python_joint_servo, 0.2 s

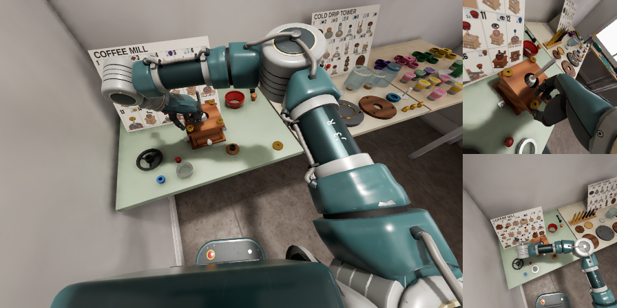R joints 101 -4 -98 85 78 -112 140, 502 115 137, 0 0 -100, 57 -82 0, 29, tips 11 25 124, 25 69 126, 5 69 125, -10 41 58, -22 41 52. Torso joints 569. Base. Camera 124 -5 517, 54 -4 -84, -7 -100 0
arm.servo_j([1.765, -0.063, -1.711, 1.490, 1.368, -1.946, 2.439])
arm.gripper.move(0.029)
arm.move_thumb(0.011, 0.025, 0.124)
arm.move_index(0.025, 0.069, 0.126)
arm.move_middle(0.005, 0.069, 0.125)
arm.move_ring(-0.010, 0.041, 0.058)
arm.move_little(-0.022, 0.041, 0.052)
torso.move(0.569)
base.move(0.000, 0.000, 0.000)

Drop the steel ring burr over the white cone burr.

arm.servo_j([1.770, -0.062, -1.705, 1.491, 1.371, -1.950, 2.433])
arm.gripper.move(0.033)
arm.move_thumb(0.014, 0.023, 0.125)
arm.move_index(0.025, 0.071, 0.126)
arm.move_middle(0.006, 0.071, 0.125)
arm.move_ring(-0.010, 0.040, 0.062)
arm.move_little(-0.021, 0.040, 0.056)
